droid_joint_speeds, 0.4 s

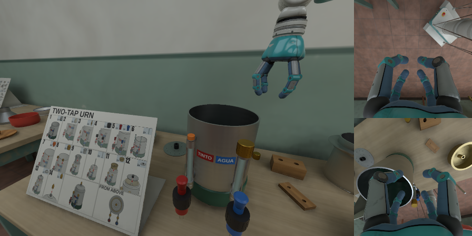R joints 56 106 -54 120 -74 83 60, 335 -456 336, 0 1 -100, -86 50 1, 57, tips 0 -35 123, 35 0 123, 0 35 124, -35 0 123. L joints 61 88 -49 125 -80 92 -43, 354 353 332, 0 -1 -100, -10 -100 1, 30, tips 0 22 123, 22 0 123, 0 -22 123, -22 0 123. Torso joints 501. Base. Camera 156 -47 394, 80 -48 -35, -51 -86 0

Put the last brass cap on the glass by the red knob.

[-0.39, -0.05, -0.27, -0.50, -0.17, -0.48, -0.53, 0.55, 0.000, 0.000, 0.000, 0.000, 0.000, 0.000, 0.000, 0.000, 0.000, 0.000, 0.000, 0.000, 0.00, 0.00, 0.00, 0.00, 0.00, 0.00, 0.00, 0.76, 0.000, 0.000, 0.000, 0.000, 0.000, 0.000, 0.000, 0.000, 0.000, 0.000, 0.000, 0.000, 0.000, 0.000, 0.000, 0.000]
